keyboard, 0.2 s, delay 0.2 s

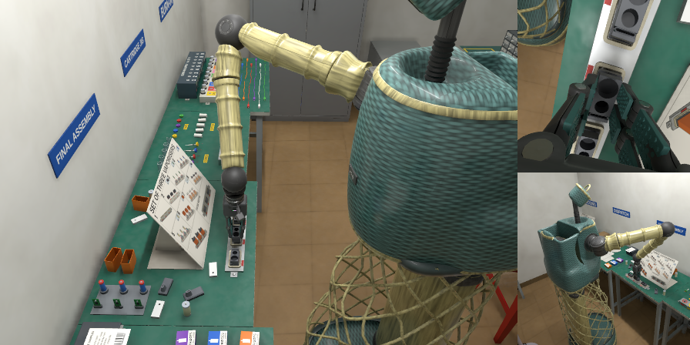R -78 1049 1053, 0 100 0, -100 0 1, 26. Base. Camera 1104, 0 60 80, 100 0 0

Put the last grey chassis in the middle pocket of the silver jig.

> f5 s1 x10
